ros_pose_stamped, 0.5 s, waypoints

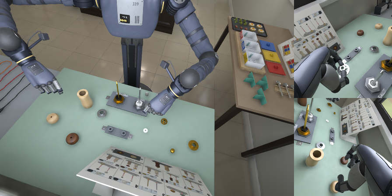R 471 -302 192, 0 0 -100, 65 76 0, 29, tips 16 16 107, 16 78 107, 6 43 74, -10 40 66, -21 39 59. L 527 100 161, -25 -31 -92, -78 62 0, 4, tips 18 -33 106, 18 -59 108, 6 -45 63, -10 -43 56, -22 -42 51. Base. Camera 847 41 711, -55 8 -83, 1 100 9
right_pose: {position: {x: 0.4712, y: -0.3024, z: 0.1922}, orientation: {x: -0.344, y: -0.939, z: -0.001, w: 0.002}}
right_gripper: {position: 0.0294}
right_thumb: {thumb_x: 0.0155, thumb_y: 0.0162, thumb_z: 0.1068}
right_index: {index_x: 0.0160, index_y: 0.0777, index_z: 0.1073}
right_middle: {middle_x: 0.0063, middle_y: 0.0434, middle_z: 0.0741}
right_ring: {ring_x: -0.0100, ring_y: 0.0398, ring_z: 0.0660}
right_little: {little_x: -0.0211, little_y: 0.0388, little_z: 0.0594}
left_pose: {position: {x: 0.5268, y: 0.0998, z: 0.1606}, orientation: {x: 0.425, y: -0.882, z: 0.087, w: 0.184}}
left_gripper: {position: 0.0043}
left_thumb: {thumb_x: 0.0179, thumb_y: -0.0328, thumb_z: 0.1062}
left_index: {index_x: 0.0183, index_y: -0.0593, index_z: 0.1082}
left_middle: {middle_x: 0.0064, middle_y: -0.0449, middle_z: 0.0628}
left_ring: {ring_x: -0.0098, ring_y: -0.0427, ring_z: 0.0564}
left_little: {little_x: -0.0220, little_y: -0.0419, little_z: 0.0511}
base: {forward: 0.0000, left: 0.0000, turn_left: 0.000}

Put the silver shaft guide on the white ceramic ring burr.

right_pose: {position: {x: 0.4712, y: -0.3025, z: 0.1922}, orientation: {x: -0.344, y: -0.939, z: -0.001, w: 0.002}}
right_gripper: {position: 0.0295}
right_thumb: {thumb_x: 0.0152, thumb_y: 0.0155, thumb_z: 0.1069}
right_index: {index_x: 0.0161, index_y: 0.0783, index_z: 0.1072}
right_middle: {middle_x: 0.0063, middle_y: 0.0435, middle_z: 0.0742}
right_ring: {ring_x: -0.0100, ring_y: 0.0397, ring_z: 0.0660}
right_little: {little_x: -0.0208, little_y: 0.0388, little_z: 0.0594}
left_pose: {position: {x: 0.4617, y: 0.0782, z: 0.1972}, orientation: {x: 0.338, y: -0.918, z: 0.069, w: 0.195}}
left_gripper: {position: 0.0000}
left_thumb: {thumb_x: 0.0176, thumb_y: -0.0359, thumb_z: 0.1040}
left_index: {index_x: 0.0193, index_y: -0.0537, index_z: 0.1054}
left_middle: {middle_x: 0.0064, middle_y: -0.0455, middle_z: 0.0626}
left_ring: {ring_x: -0.0100, ring_y: -0.0427, ring_z: 0.0566}
left_little: {little_x: -0.0216, little_y: -0.0419, little_z: 0.0509}
base: {forward: 0.0001, left: 0.0000, turn_left: 0.000}
